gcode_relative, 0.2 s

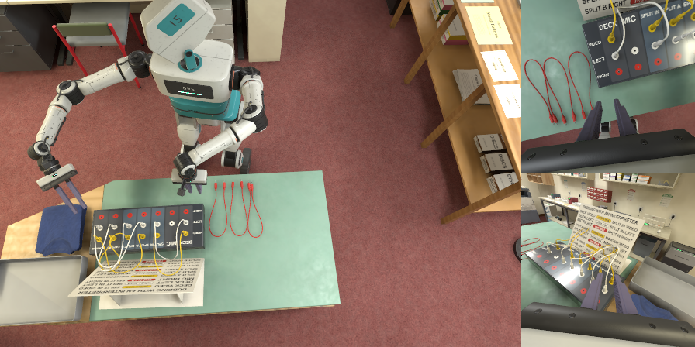R 699 -323 198, 64 59 -49, 68 -73 -1, 26. L 537 92 144, 3 0 -100, 12 -99 1, 29. Base. Camera 962 401 1507, -37 -3 -93, -15 99 2

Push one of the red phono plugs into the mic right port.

T2 G91 G1 X-19.9 Y26.4 Z-10.2 A-0.8 B6.9 C4.5 S28.6
